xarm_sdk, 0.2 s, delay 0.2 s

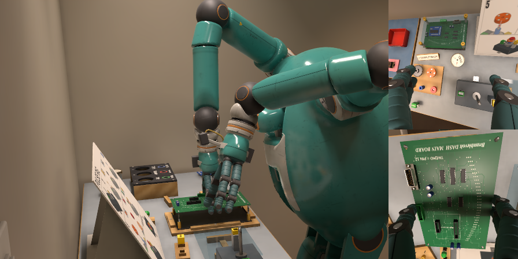R 318 -39 68, 0 -8 -100, 0 100 -8, 126, tips 0 -74 146, 12 73 147, -12 73 147. L 382 422 202, 43 23 -87, 6 -97 -23, 126, tips 0 75 145, 12 -74 147, -12 -74 147. Base. Camera 605 1688 600, -14 -97 -18, -99 16 -7
right.set_servo_cartesian([317.7, -39.4, 68.2, -175.4, 0.2, -179.8])
right.set_gripper_position(850)
right.move_thumb(0.0, -73.5, 146.1)
right.move_index(11.5, 72.7, 146.9)
right.move_middle(-11.5, 72.6, 147.0)
left.set_servo_cartesian([382.3, 421.6, 201.9, -165.2, -25.4, -3.1])
left.set_gripper_position(850)
left.move_thumb(0.0, 75.1, 145.4)
left.move_index(11.5, -74.1, 146.5)
left.move_middle(-11.5, -74.1, 146.5)
base.move(0.0, 0.0, 0.0)

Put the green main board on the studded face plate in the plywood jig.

right.set_servo_cartesian([317.7, -39.4, 66.1, -175.4, 0.3, -179.8])
right.set_gripper_position(769)
right.move_thumb(0.0, -48.8, 152.0)
right.move_index(11.5, 54.5, 151.8)
right.move_middle(-11.5, 54.4, 151.9)
left.set_servo_cartesian([381.9, 421.8, 201.5, -165.3, -25.4, -3.0])
base.move(0.1, 0.0, 0.0)
